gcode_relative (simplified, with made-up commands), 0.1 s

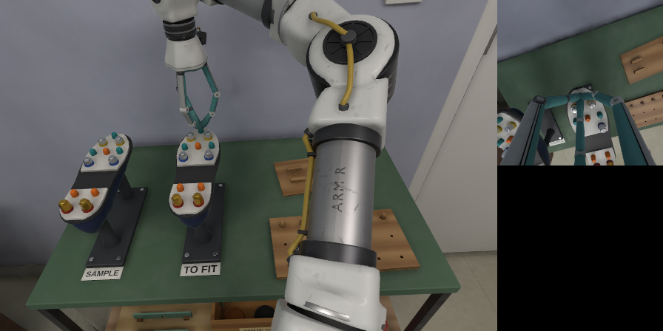R 689 -46 187, 0 0 -100, -74 -67 0, 0, tips 0 -6 199, 5 2 200, -4 2 198. Base. Camera 87 -177 590, 74 3 -67, -2 -100 -6

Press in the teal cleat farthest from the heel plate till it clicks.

G91 G1 X0.6 Y-0.8 Z-2.5
